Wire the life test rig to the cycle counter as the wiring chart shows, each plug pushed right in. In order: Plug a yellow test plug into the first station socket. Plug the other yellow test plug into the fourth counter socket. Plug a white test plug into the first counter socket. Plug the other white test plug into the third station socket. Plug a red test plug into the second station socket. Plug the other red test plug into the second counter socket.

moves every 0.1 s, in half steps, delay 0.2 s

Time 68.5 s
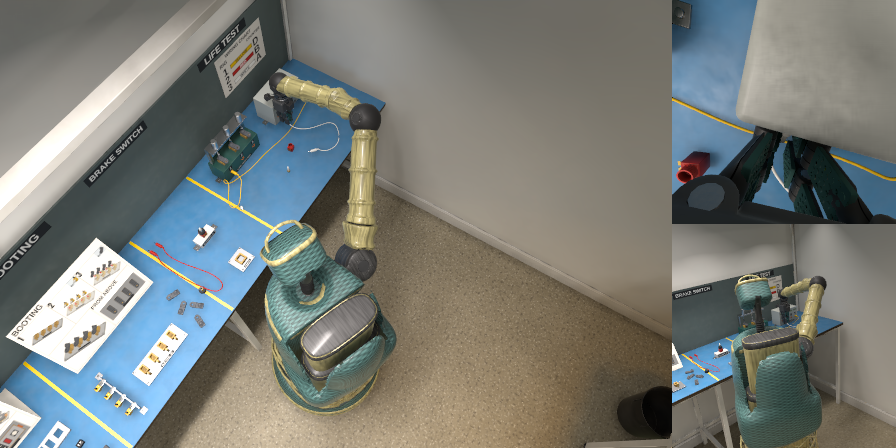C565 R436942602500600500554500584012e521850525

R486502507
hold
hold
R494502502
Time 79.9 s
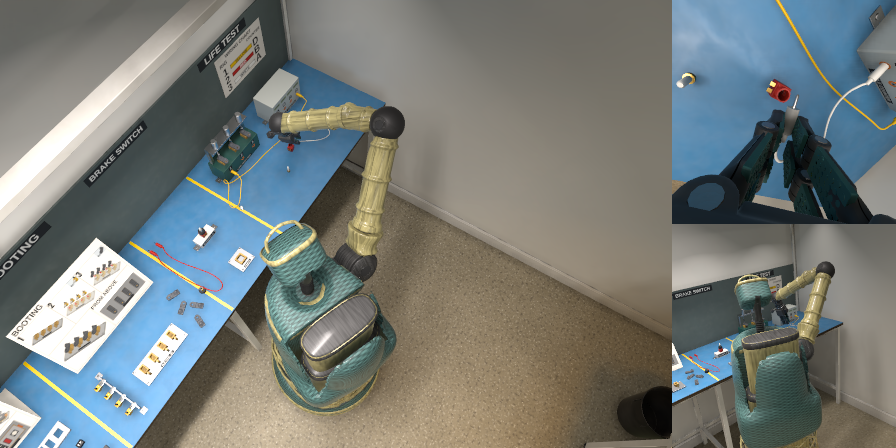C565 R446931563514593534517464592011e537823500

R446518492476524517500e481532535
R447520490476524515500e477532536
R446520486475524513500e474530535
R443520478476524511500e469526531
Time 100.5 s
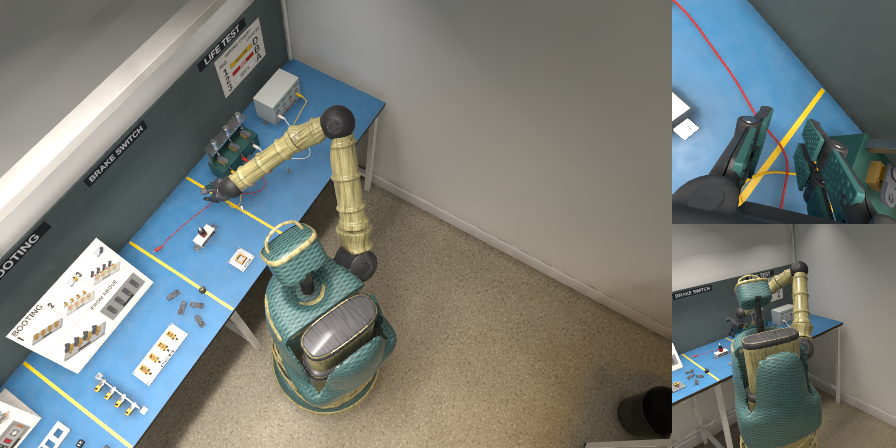C565 R362928494443577530510470595037e494821500

R408500434508472493500e414512480
R419506440504474488500e419518487
R431508446498478477500e424534502
R443510455495480470500e429548515
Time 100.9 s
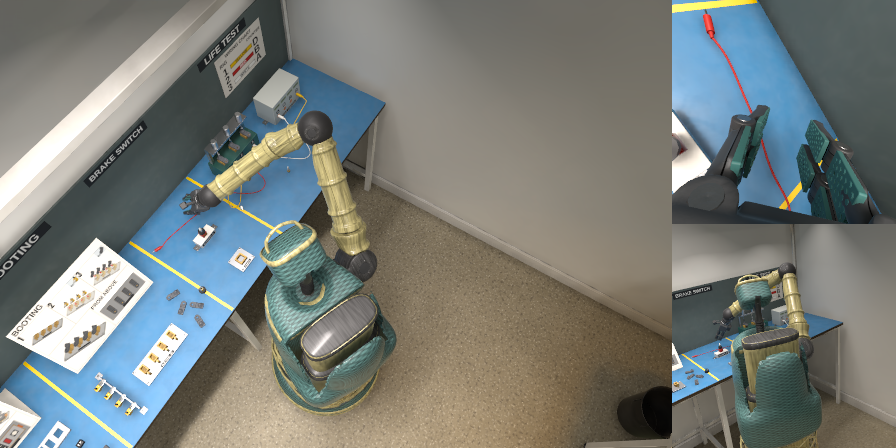C565 R342928480442578523490465593044e475822495

R451512458494482466500e428558518
R456514461494484466503e423558511
R457516458494484466500e420558502
R459518458494482466500e416556492
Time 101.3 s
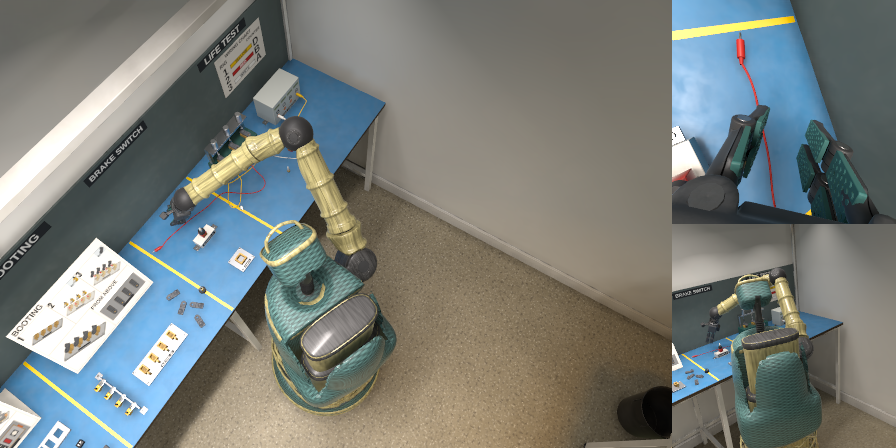C565 R329930470456589513469471591044e459831496

R460520459494482466500e413556483
R459522458494484466500e409556474
R458526454495486468500e405558462
R458530454497488474500e417552458
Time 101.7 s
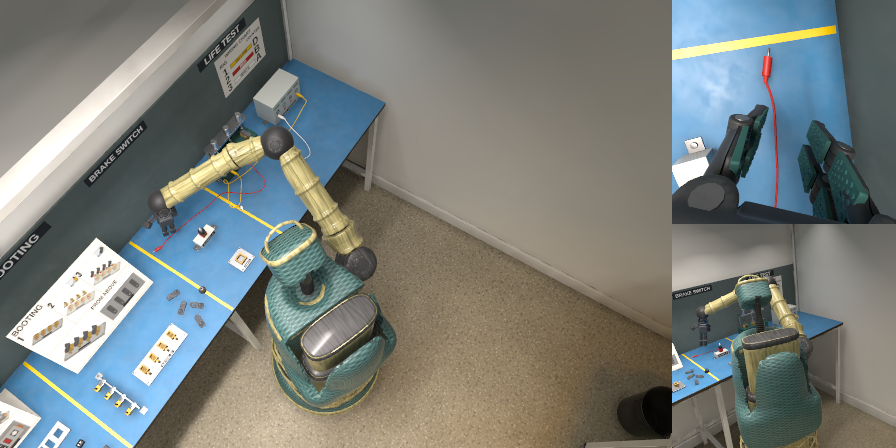C565 R320934461480598505452486586047e441843495

R463528458498492484500e434542460
R476518470499496492500
R490508489
hold
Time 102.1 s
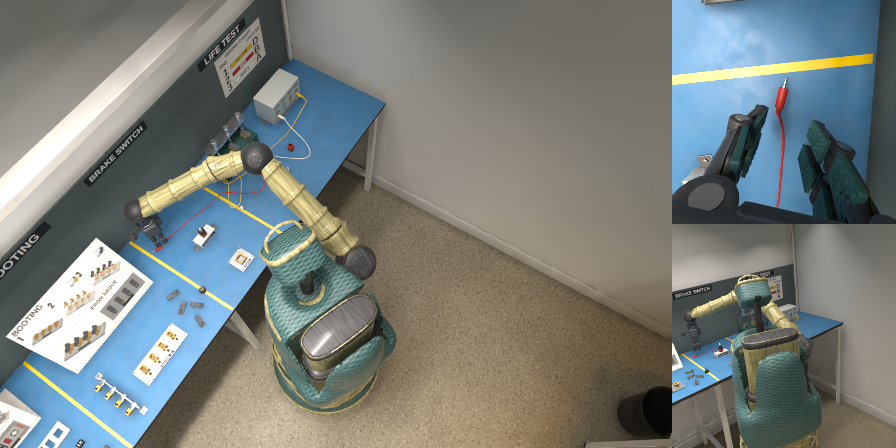C565 R311940452499600500443499582047e423854487

R501500502
hold
R501508497500500500483
R504524494501496502500
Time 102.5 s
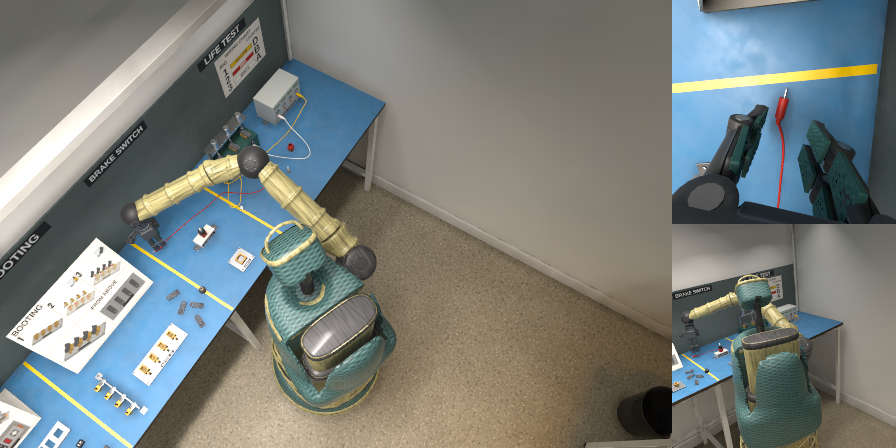C565 R310941450500600500442500582047e421856485

R505538492501494502500
R505544492
R502538495498498501500
R501530497e495518510
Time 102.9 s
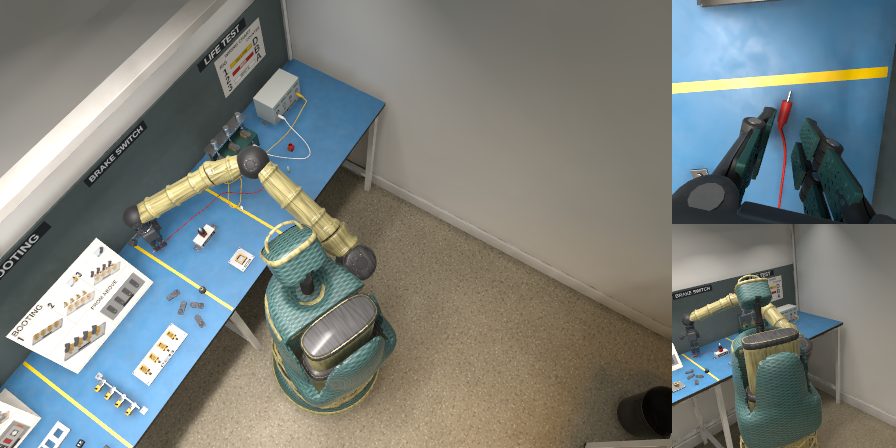C565 R311945449500600500440499580030e421857486

R502518499500498500500
hold
R500502500
R500502500500500500471
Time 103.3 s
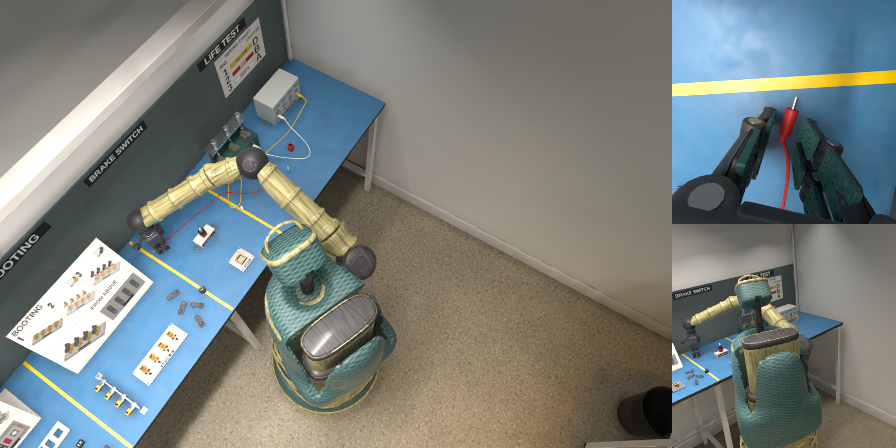C565 R311952448499600500439500580030e420860487

hold
hold
hold
hold
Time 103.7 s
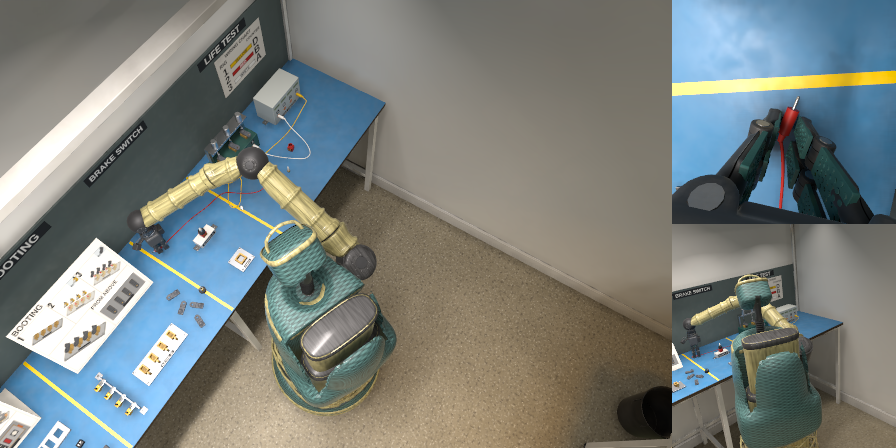C565 R311952448499600500439500579012e420860487

hold
R500474500
R503448503
R519430517502502506500e536462512
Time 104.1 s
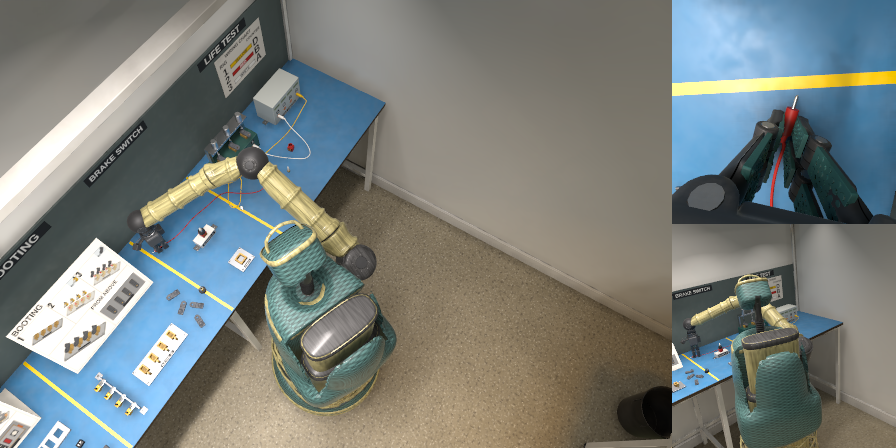C565 R311952448500600500439500579012e420860487

R536430536502504512500
R553444553503508520500
R563462562504510528500e607438553
R567474561505512532500e614442550
